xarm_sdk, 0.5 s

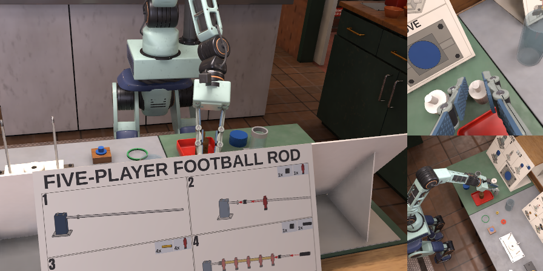R 664 10 97, 68 -19 -71, -26 -96 0, 28. Camera 1568 -290 686, -83 26 -50, 26 96 7
arm.set_servo_cartesian([664.3, 9.8, 97.1, -179.8, -44.9, -15.5])
arm.set_gripper_position(172)

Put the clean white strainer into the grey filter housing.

arm.set_servo_cartesian([664.5, 9.8, 97.0, -179.8, -45.0, -15.6])
arm.set_gripper_position(42)
